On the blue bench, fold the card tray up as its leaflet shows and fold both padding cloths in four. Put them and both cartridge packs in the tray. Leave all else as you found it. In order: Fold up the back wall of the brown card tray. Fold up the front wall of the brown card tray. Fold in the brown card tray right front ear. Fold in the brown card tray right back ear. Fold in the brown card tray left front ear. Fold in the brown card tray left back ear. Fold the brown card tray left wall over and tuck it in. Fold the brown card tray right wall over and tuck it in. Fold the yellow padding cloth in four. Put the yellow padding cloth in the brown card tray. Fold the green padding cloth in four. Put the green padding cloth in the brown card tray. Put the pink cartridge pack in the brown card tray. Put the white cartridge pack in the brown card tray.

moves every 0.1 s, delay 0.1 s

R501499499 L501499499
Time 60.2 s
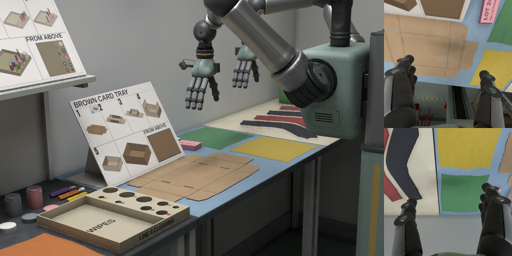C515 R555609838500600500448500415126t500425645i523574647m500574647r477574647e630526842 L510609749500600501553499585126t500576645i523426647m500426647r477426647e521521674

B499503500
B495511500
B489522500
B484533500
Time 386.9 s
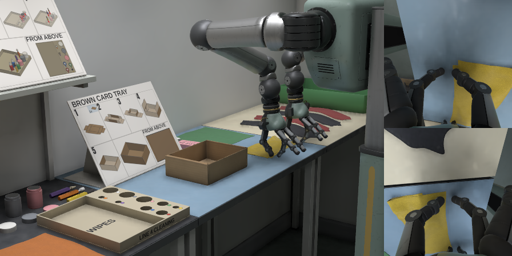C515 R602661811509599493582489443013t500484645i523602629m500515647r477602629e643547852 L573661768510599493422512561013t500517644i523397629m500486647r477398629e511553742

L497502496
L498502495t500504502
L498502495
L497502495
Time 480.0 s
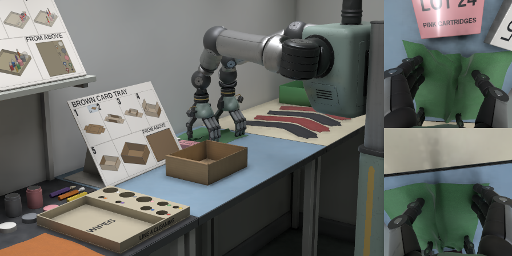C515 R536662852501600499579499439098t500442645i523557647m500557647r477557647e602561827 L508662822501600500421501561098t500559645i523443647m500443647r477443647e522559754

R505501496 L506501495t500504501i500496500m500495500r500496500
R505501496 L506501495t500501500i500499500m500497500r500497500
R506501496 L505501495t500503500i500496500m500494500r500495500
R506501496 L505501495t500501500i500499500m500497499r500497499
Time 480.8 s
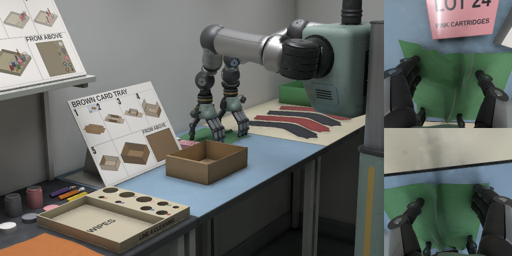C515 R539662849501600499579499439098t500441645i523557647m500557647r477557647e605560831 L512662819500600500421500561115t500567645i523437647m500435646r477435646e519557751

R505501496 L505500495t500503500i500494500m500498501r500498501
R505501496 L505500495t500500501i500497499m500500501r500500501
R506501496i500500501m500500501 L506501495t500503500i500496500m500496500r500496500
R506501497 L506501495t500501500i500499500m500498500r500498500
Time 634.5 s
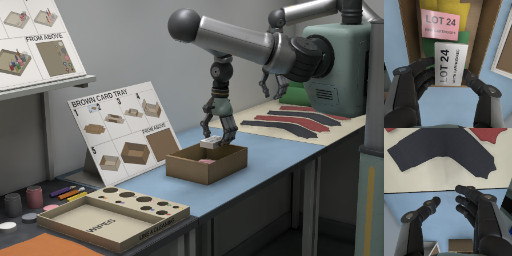C515 R581625853499600500582500443030t500476645i523523647m500523646r477523647e653532847 L520641743493600499420494560051t500536645i523468646m500468646r477468646e495541684

L501512499
L501511500
L501506500
Li500503500m500502500r500503500
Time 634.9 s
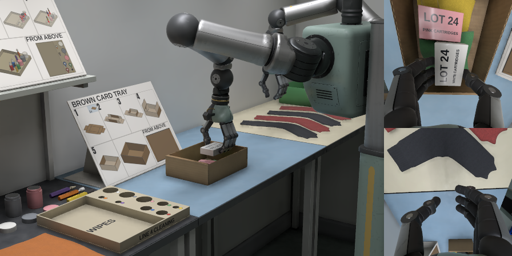C515 R581625853499600500582500443030t500476645i523523647m500523646r477523647e653532847 L520647743493600499420495560051t500536645i523468646m500468646r477468646e494544685

hold
hold
hold
hold
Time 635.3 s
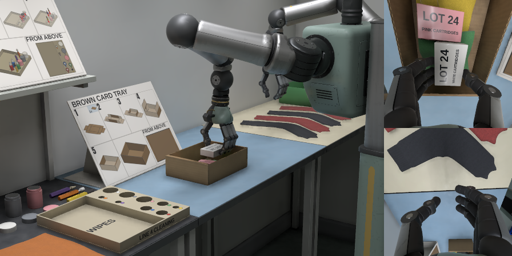C515 R581625853499600500582500443030t500476645i523523647m500523646r477523647e653532847 L520648743493600499420494560051t500536645i523467647m500467646r477467646e494544685

L500499501
L500499502
hold
hold
hold
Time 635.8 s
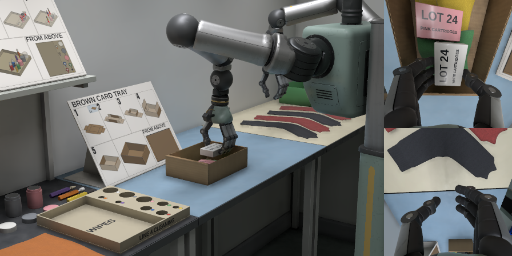C515 R581625853499600500582500443030t500476645i523523647m500523646r477523647e653532847 L519648744493600499420494560051t500536645i523467647m500467646r477467646e494544686

L502503500
L503506502
L503507502
L502507502
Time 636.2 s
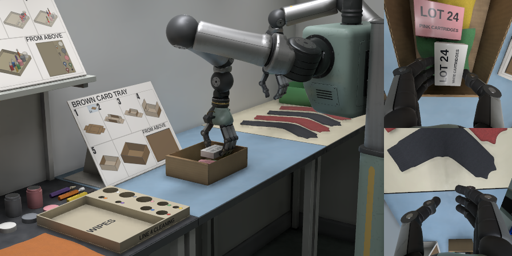C515 R581625853499600500582500443030t500476645i523523647m500523646r477523647e653532847 L520650744493600499420494560051t500536645i523467647m500467646r477467646e494545687

L502507501
L502507500
L501506499
L500506499
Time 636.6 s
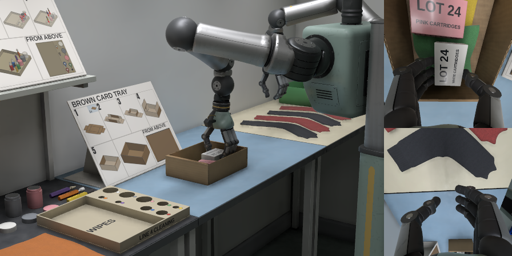C515 R581625853499600500582500443030t500476645i523523647m500523646r477523647e653532847 L520653745493600499420494560051t500536645i523467647m500467646r477467646e494547689

L501507499
L501507499
L501505500
L501504500m500504500
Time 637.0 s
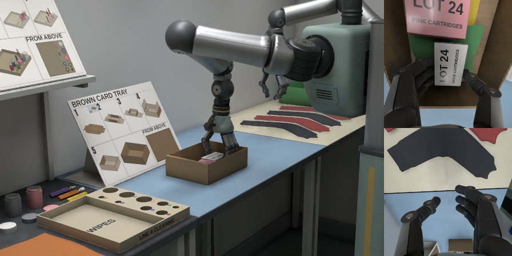C515 R581625853499600500582500443030t500476645i523523647m500523646r477523647e653532847 L520656745493600499420494560051t500536645i523467647m500467646r477467646e493549690

L501503499
L501503499
hold
hold
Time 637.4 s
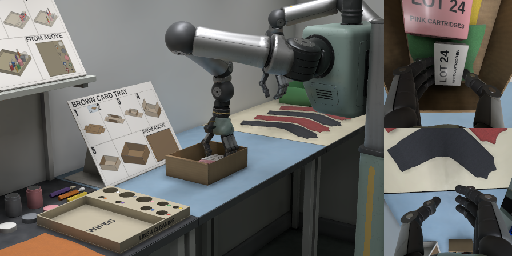C515 R581625853499600500582500443030t500476645i523523647m500523646r477523647e653532847 L520658745492600499420494560051t500536645i523467647m500467647r477467646e493550691

hold
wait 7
Lt500494499m500503499
Lt500499500i500499500m500499500r500499500
Lt500504500i500494500m500494500r500494500
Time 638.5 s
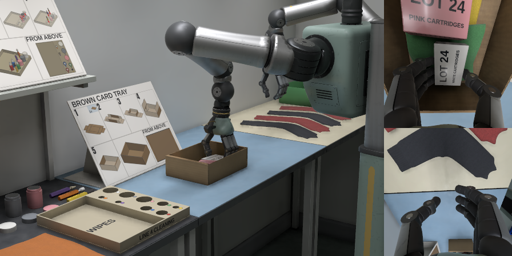C515 R581625853499600500582500443030t500476645i523523647m500523646r477523647e653532847 L520658745492600499420494560051t500536645i523467647m500467647r477467646e493550691

Lt500506500i500492500m500492500r500492500
Lt500507500i500492500m500493500r500493500
Lt500504500i500496500
Li500497500
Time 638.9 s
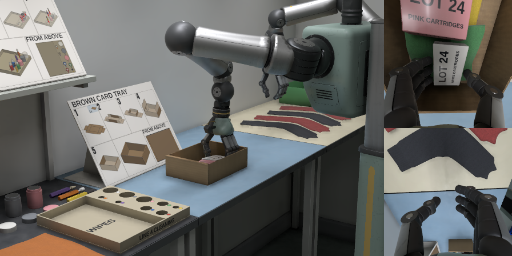C515 R581625853499600500582500443030t500476645i523523647m500523646r477523647e653532847 L520658745492600499420494560064t500542645i523460647m500460647r477460646e493550691

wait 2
Li500498500
hold
Li500498500
Li500498500
Rt500497500i500503500m500503500r500503500 L501497500
Rt500496500i500504500m500504500r500504500 L500492499
Rt500497500i500502500m500502500r500502500 L500488499i500499500
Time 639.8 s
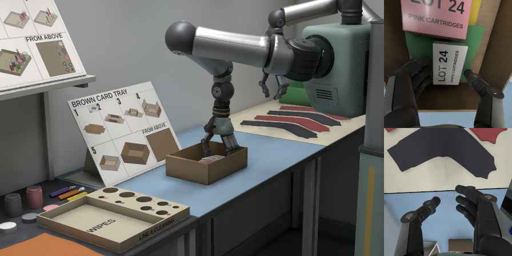C515 R581625853499600500582500443032t500474645i523524647m500524647r477524647e653532847 L520657745493600499420494560065t500542645i523458646m500459647r477459646e493550691

Rt500495500i500504500m500504500r500504500 L501487498i500501500
Rt500498500i500502500m500502500r500502500 L500486498
Rt500495500i500505500m500505500r500505500 L500487499
Rt500498500i500502500m500502500r500502500 L500486499
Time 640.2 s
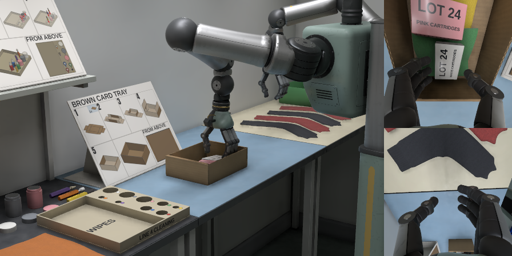C515 R581625853499600500582500443040t500471645i523528647m500528647r477528647e653532847 L520652744493600500420494560065t500542645i523458647m500459647r477459646e494547688

Rt500495500i500505500m500504500r500504500 L501483499
Rt500498500i500502500m500501500r500501500 L501481500
Rt500495500i500505500m500505500r500505500 L501479500
Rt500498500i500502500m500502500r500502500 L502478501
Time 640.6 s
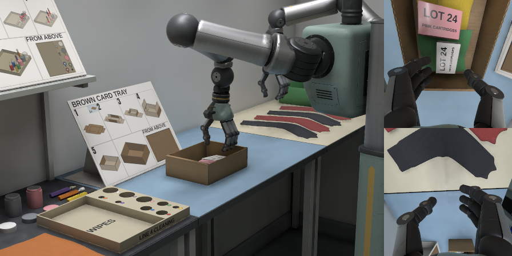C515 R581625853499600500582500443046t500467645i523532647m500531647r477531647e653532847 L520644744493600500420494560065t500542645i523459647m500459647r477459646e494544686

Rt500495500i500504500m500505500r500505500 L504479503
Rt500498500i500501500m500502500r500502500 L507481507500501501500t500503500i500497500m500497500r500497500
Rt500495500i500505500m500505500r500505500 L512485513501502501500t500506500i500495500m500494500r500494500
Rt500498500i500502500m500502500r500502500 L516488518501503501500t500503500i500498500m500497500r500497500e506483523
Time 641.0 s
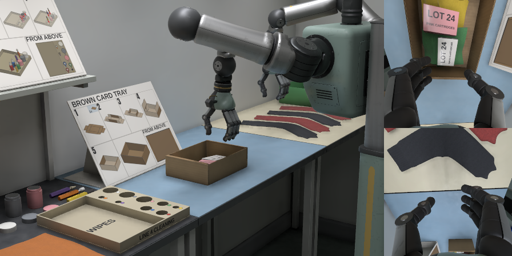C515 R581625853499600500582500443054t500464645i523535647m500535647r477535647e653532847 L522636747492600500421494561068t500543645i523458647m500458647r477458646e496539686

Rt500495500i500505500m500505500r500505500 L518490521501504501500t500505500i500496500m500496500r500496500e511475529
Rt500498500i500502500m500502500r500502500 L520490523501504501500t500502500i500498500m500498500r500498500e511478530
Rt500495500i500505500m500505500r500505500 L520489523502504501500t500506500i500495500m500495500r500495500e510486528
Rt500498500i500502500m500502500r500502500 L520489523502504501500t500502500i500498500m500498500r500498500e509490526
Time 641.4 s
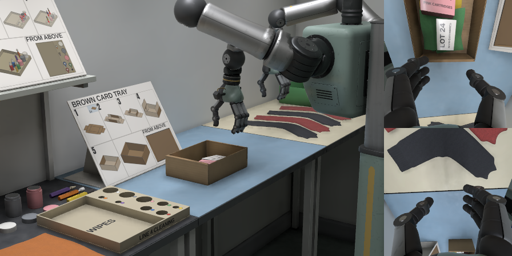C515 R581625853499600500582500443061t500460645i523538647m500539647r477539647e653532847 L530631757490600502424491565076t500547645i523454647m500454647r477454647e500530698

Rt500495500i500505500m500505500r500505500 L519490522502503501500t500505500i500495500m500495500r500495500e510491526
Rt500497500i500502500m500502500r500502500 L520490522502504501500t500502500i500498500m500498500r500498500e511491526
Rt500494500i500505500m500505500r500505500 L520490522501504501500t500505500i500495500m500495500r500495500e512491526
Rt500497500i500502500m500502500r500502500 L520490522501504500500t500502500i500499500m500499500r500499500
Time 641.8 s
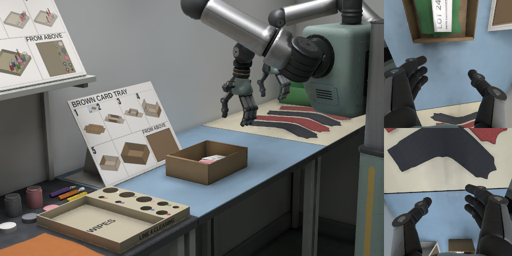C515 R581625853499600500582500443068t500456645i523542647m500542647r477542647e653532847 L539627767489599505429488569084t500551645i523450647m500450647r477450647e505525709

Rt500495500i500505500m500505500r500505500 L520489523502504500500t500505500i500496500m500496500r500496500
Rt500493500i500507500m500507500r500507500 L516492518502503501500t500507500i500493500m500494500r500493500
Rt500490500i500510500m500510500r500510500 L508496508t500510500i500490500m500490500r500490500
Rt500488500i500511500m500511500r500511500 Lt500512500i500489500m500489500r500489500
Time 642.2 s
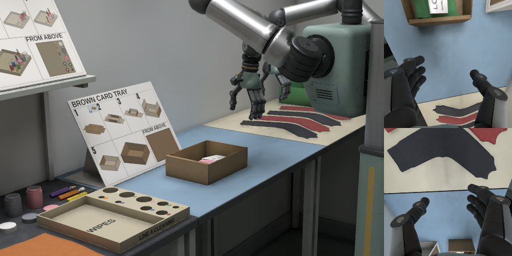C515 R582625854499600500582500443081t500451645i523548647m500549647r477549647e653532847 L546623776488599508432486572094t500557645i523444647m500444647r477444647e510522719

Rt500488500i500512500m500511500r500511500 Lt500510500i500489500m500488500r500489500
Rt500487500i500512500m500511500r500511500 Lt500513500i500489500m500489500r500489500
Rt500488500i500512500m500512500r500512500 Lt500511500i500491500m500491500r500491500
Rt500490500i500511500m500511500r500512500 Lt500507500
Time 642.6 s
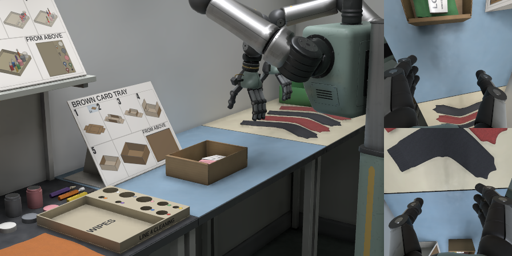C515 R581625853499600500582500443108t500437646i523563647m500562647r477562647e653532847 L546623776488599508432486572123t500571645i523430647m500429647r477429647e510522720

R501499500t500492500i500509499m500509499r500510499 Li500498500m500498500
Rt500492500i500505500m500505500
R501499499t500495499i500502500r500502500
Rm500501500
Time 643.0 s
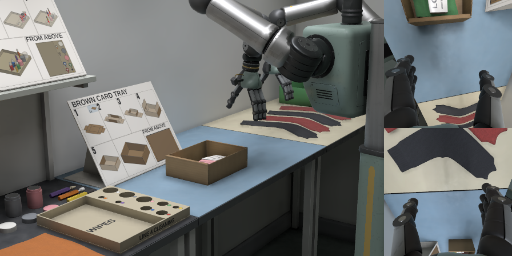C515 R582625854499600500582500443126t500426646i523574646m500574646r477574646e653532847 L546623776488599508432486572126t500575645i523426647m500426647r477426647e510522720

hold
hold
Rt500499500
hold
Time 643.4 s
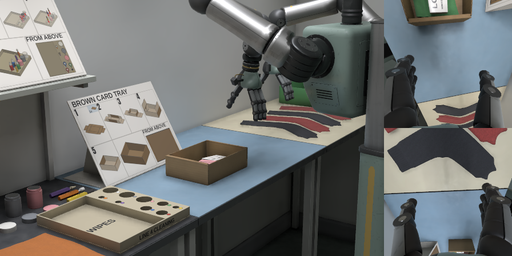C515 R582625854499600500582500443126t500425645i523574647m500574647r477574647e653532847 L546623776488599508432486572126t500575645i523426647m500426647r477426647e510522720

hold
hold
hold
hold
